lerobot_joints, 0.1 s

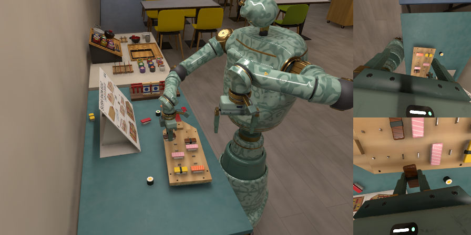R joints 63 15 -70 78 97 -116 110, 493 -65 897, -2 0 -100, 24 97 -1, 28. L joints 124 58 -106 105 147 -117 145, 439 304 1170, -1 0 -100, 86 -50 0, 110. Torso joints 378. Base. Camera 966 828 1713, -41 -71 -57, -87 49 1
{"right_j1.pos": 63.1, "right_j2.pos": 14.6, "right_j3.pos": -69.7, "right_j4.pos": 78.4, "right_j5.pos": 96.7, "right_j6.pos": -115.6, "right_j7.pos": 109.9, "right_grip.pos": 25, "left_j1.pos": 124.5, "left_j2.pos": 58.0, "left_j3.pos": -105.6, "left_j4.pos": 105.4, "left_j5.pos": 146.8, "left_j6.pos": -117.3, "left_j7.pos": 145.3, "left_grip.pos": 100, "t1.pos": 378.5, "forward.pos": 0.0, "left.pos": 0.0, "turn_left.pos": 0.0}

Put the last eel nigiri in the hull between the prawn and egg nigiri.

{"right_j1.pos": 64.4, "right_j2.pos": 3.9, "right_j3.pos": -71.1, "right_j4.pos": 67.4, "right_j5.pos": 92.7, "right_j6.pos": -112.3, "right_j7.pos": 113.2, "right_grip.pos": 20, "left_j1.pos": 124.4, "left_j2.pos": 58.0, "left_j3.pos": -105.6, "left_j4.pos": 105.4, "left_j5.pos": 146.8, "left_j6.pos": -117.3, "left_j7.pos": 145.3, "left_grip.pos": 100, "t1.pos": 378.5, "forward.pos": 0.1, "left.pos": 0.1, "turn_left.pos": 0.0}
